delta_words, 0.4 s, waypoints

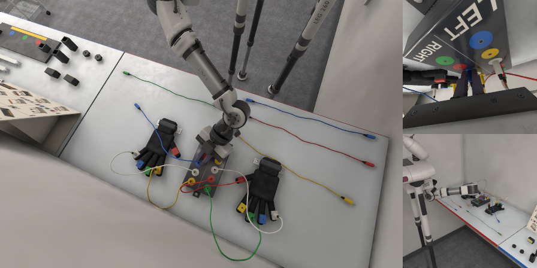R -49 632 94, -50 73 -47, 69 1 -72, 11. Base. Camera 1534, -7 95 29, 100 7 0

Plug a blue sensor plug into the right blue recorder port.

R right 1 down 1 away 1 tipaway 0 open 10
